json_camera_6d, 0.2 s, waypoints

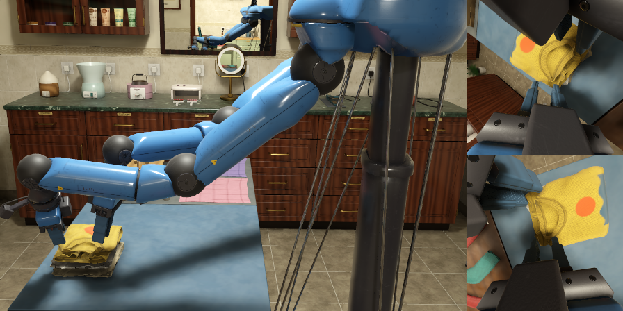R -329 196 1157, -26 93 26, 6 -26 96, 28. L -432 194 1147, -4 71 70, 27 68 -68, 28. Base. Camera 644, 2 -95 -30
{"right": {"position": [-0.329, 0.196, 1.157], "rotation": [-0.963, -0.269, -0.008, 0.063, -0.256, 0.965], "gripper": 0.028}, "left": {"position": [-0.432, 0.194, 1.147], "rotation": [0.963, -0.156, 0.220, 0.266, 0.682, -0.681], "gripper": 0.028}, "base": [0.000, 0.000, 0.000]}

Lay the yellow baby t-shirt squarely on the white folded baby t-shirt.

{"right": {"position": [-0.329, 0.201, 1.158], "rotation": [-0.963, -0.269, -0.008, 0.063, -0.256, 0.965], "gripper": 0.028}, "left": {"position": [-0.432, 0.199, 1.149], "rotation": [0.963, -0.156, 0.220, 0.266, 0.682, -0.681], "gripper": 0.028}, "base": [0.000, 0.000, 0.000]}
